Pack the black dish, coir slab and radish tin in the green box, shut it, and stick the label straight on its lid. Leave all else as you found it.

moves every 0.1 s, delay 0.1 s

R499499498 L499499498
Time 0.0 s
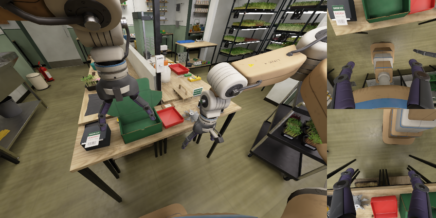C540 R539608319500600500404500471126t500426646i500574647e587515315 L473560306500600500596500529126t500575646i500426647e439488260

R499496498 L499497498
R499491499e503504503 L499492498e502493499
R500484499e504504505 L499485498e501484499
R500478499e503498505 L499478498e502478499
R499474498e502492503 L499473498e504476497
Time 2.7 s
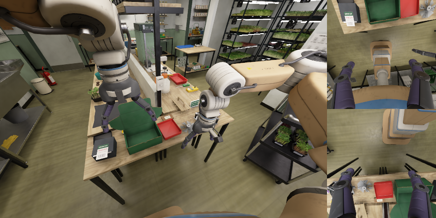C540 R539608320500600500404500471126t500426646i500574647e589527318 L475563307503600498595497530126t500575646i500426647e438488260

L517518495495494489500e486516515
L521519494494493488500e484519516
L526520492493491486500e482524519
L531520490491488483500e477531521
L534517489489485480500e475536521
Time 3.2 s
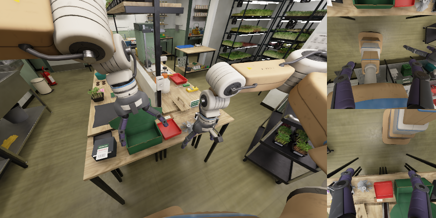C540 R539608320500600500404500471126t500426646i500574647e589527318 L486573305524597490589483542126t500575646i500426647e430497268

L536512489486483478500e474541519
L538507489484481477500e474546517
L539501490481478476500e475552515
L538493492477476474500e475556511
L535485495472474473500
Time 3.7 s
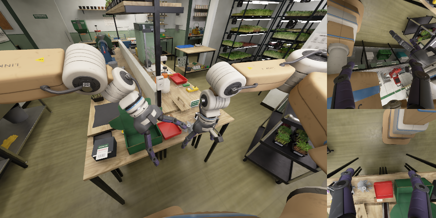C540 R539608319500600500404500471126t500426646i500574647e589526318 L508578299563575481559469575126t500575646i500426647e417519277

L528478501469473473500
L520473508465472472500
L509471516461471470500e481567487
L496471525458471469500e482565480
L482474532455472468500e485565473
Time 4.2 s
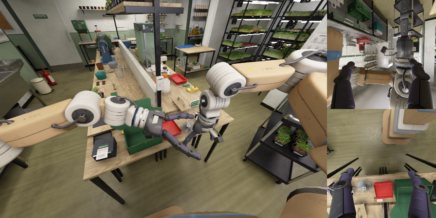C540 R539608319500600500404500471126t500426646i500574647e589527318 L522566303597523493505510599126t500575646i500426647e406552276

L468481537453473466500e488564467
L455490539452474465500
L443501540452475464500
L431512538453476462500
L423524532456476460500
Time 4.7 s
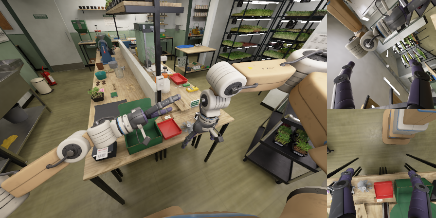C540 R539607319500600500404500471126t500426646i500574647e590526318 L503557325587479544495586552126t500575646i500426647e400583258

R500499499 L418535524458476460500
L416544514461477460500
L417550503465477461500e500522447
L419553493469476462500e501516448
L422553484473476465500e503512451
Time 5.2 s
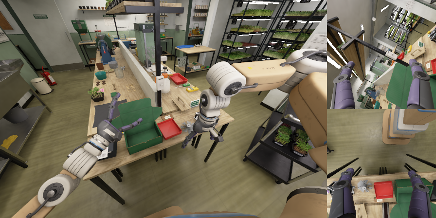C540 R539607320500600500404500471126t500426646i500574647e590526318 L459577338542483589555583490126t500575646i500426647e398602229

L426553476476475467500e503508452
L433550470480476469500e503504457
L441545467484477472500e503501461
L449539465486479476500
L456532465489481480500
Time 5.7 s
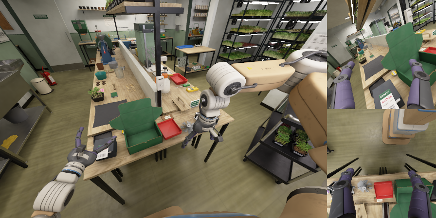C540 R539608320500600500404500471126t500426646i500574647e590527318 L420606325498511599594533498126t500575646i500426647e398604204

L464527468491482483500
L470521471493484486500
L477516475495487489500
L483511481496491492500
L489507487497494495500e497497495
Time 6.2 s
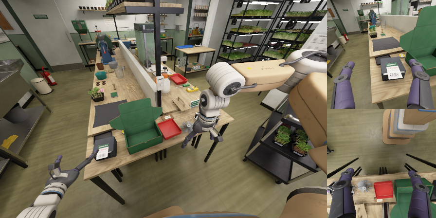C540 R539608320500600500404500471126t500426646i500574647e590527318 L401621309476531592597504524126t500575646i500426647e399602190

L495503493499497498500
hold
hold
hold
hold
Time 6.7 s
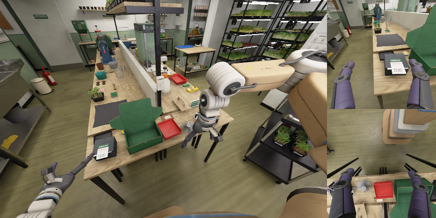C540 R539608320500600500404500471126t500426646i500574647e590527318 L398623306473534590596500529126t500575646i500426647e399601188

L501498499
L501497498
hold
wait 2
R500499499
R497500498500500501500
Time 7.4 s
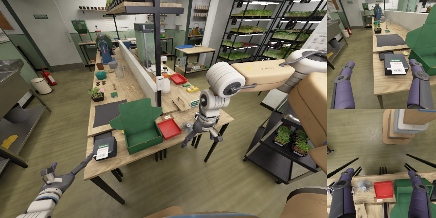C540 R539608320500600500404500471126t500426646i500574647e590527318 L398623305473534590596500529126t500575646i500426647e399601188

R491502496499500504500
R483505495498501507500
R476507494497501510500e502517503
R468508493496502514500e502524502
R464508492495504516500e505527502
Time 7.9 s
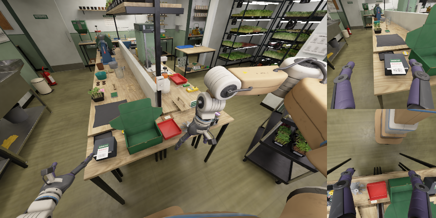C540 R530611318488599496405488472126t500426646i500574647e590531319 L398623306473534590596500529126t500575646i500426647e399602188

R458507492494506519500e504531501
R455504495494508521500e505533498
R454502499494511523500e507538495
R455499505494514525500e511540491
R460497512494518525500e513542487
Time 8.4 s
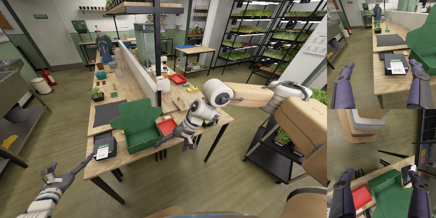C540 R506614316453588490413452490126t500426646i500574647e591547319 L398623305473534590596500529126t500575646i500426647e399601188

R467496521494522524500e514542483
R477496530494525523500e515541479
R486499537493529522500e516541475
R496502539492531520500e515540472
R502502538491533521500e514540468
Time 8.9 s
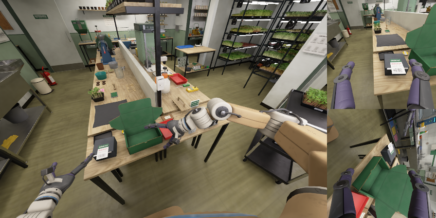C540 R491612331421561510444423531126t500426646i500574647e598569310 L398623305473534590596500529126t500575646i500426647e399601188

R506500532489533522500e511538465
R507497523486533524500e507537463
R509495516483534527500e504536460
R515493512481534528500e502534457
R525494511480533528500
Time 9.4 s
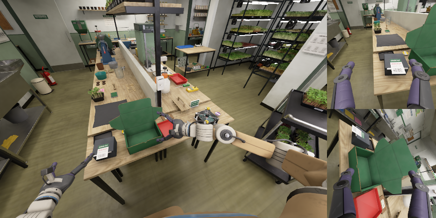C540 R494611347419534547509427568126t500426646i500574647e603588292 L398623306473534590596500529126t500575646i500426647e399601188

R534500510480533527500
R543506508481534525500
R549510505482532522500
R552513502483530519500
R550515498486527516500
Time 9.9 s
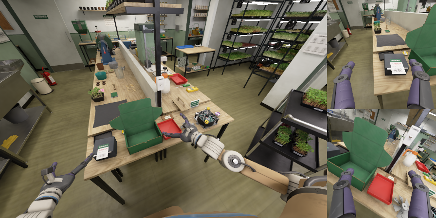C540 R516614352444526578573471562126t500426646i500574647e604600269 L398623306473534590596500529126t500575646i500426647e399601189

R547515495488524513500
R541514494490521511500e499505474
R532511493493517508500e498503481
R523507494495512505500e498502486
R514504496497507503500
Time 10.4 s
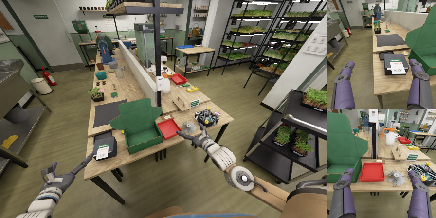C540 R538622350469533589594498533126t500426646i500574647e605602254 L398623306473534590596500529126t500575646i500426647e398602189

R506501498
hold
hold
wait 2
R500498498
R500497498
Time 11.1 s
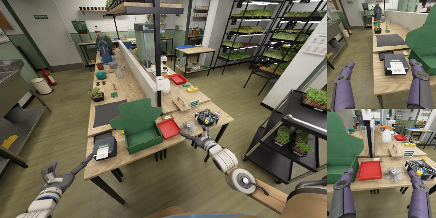C540 R541623350472534590596500529126t500426646i500574647e605602252 L398623306473534590596500529126t500575646i500426647e399602189

hold
hold
hold
B502499500
B509496498
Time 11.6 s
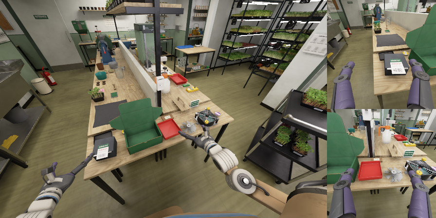C540 R541623350472534590596500529126t500426646i500574647e605602252 L398623306473534590596500529126t500575646i500426647e399602189

B519492496
B529489494
B536486492
B541483491
B543482491
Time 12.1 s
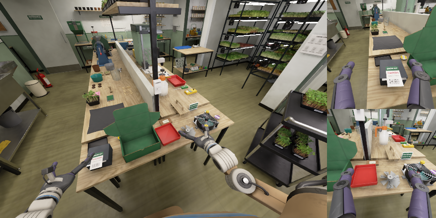C540 R541623350473534590596500529126t500426646i500574647e605602250 L398623306473534590596500529126t500575646i500426647e399602187

B543482491
B539484491
B534486492
B526490494
B515494497
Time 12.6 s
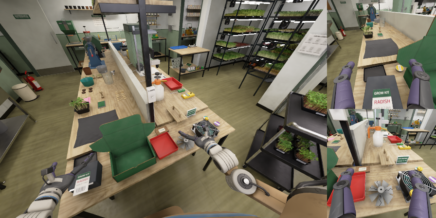C540 R541623349472534590596500529126t500426646i500574647e605602249 L398623305473534590596500529126t500575646i500426647e398601186

hold
hold
hold
hold
hold
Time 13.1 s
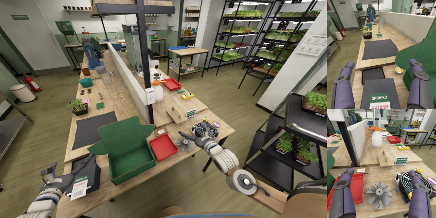C540 R541622350472534590596500529126t500426646i500574647e605602252 L398623306473534590596500529126t500575646i500426647e399601189

hold
hold
hold
hold
hold
